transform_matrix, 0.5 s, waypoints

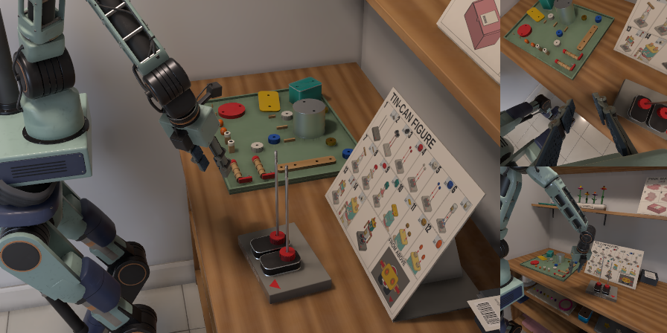R 360 -222 162, 29 34 -89, 77 -64 1, 44. Base. Camera 222 -1551 1012, 14 83 -54, 98 -18 -4
matrix: 0.573 0.765 0.294 0.360 0.686 -0.644 0.340 -0.222 0.449 0.007 -0.893 0.162; gripper: 0.044
base: 0.000 0.000 0.000

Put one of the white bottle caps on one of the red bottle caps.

matrix: 0.272 0.953 0.136 0.445 0.849 -0.304 0.432 -0.058 0.453 -0.002 -0.891 0.116; gripper: 0.045
